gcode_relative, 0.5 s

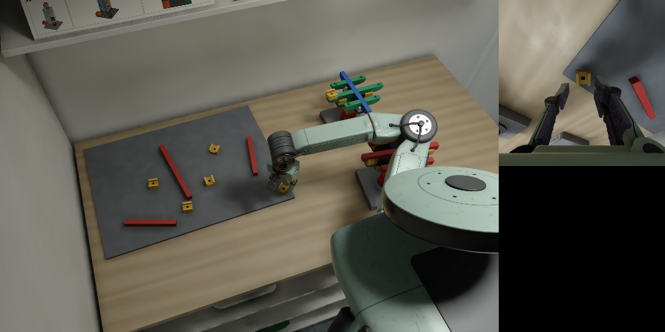R 604 83 70, 14 -17 -97, 75 66 -1, 44. Base. Camera -94 456 1250, 55 -20 -81, -32 -95 1

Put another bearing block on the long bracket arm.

G91 G1 X2.8 Y0.9 Z-30.5 A0.0 B0.0 C0.5 S43.6
